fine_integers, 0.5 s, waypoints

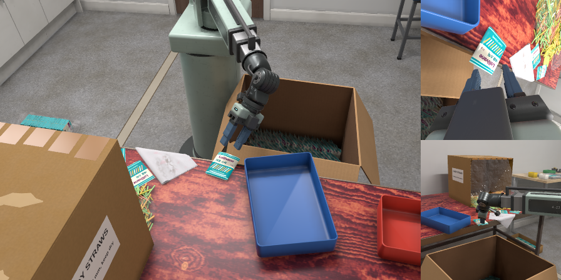R 252 -613 53, -39 -52 -76, -63 -45 64, 47. Camera 505 -1468 944, -25 67 -70, 96 27 -9
25208,-61265,5286,22054,-10366,-1839,4704

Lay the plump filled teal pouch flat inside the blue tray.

25322,-59876,3155,20924,-4290,-2354,4704
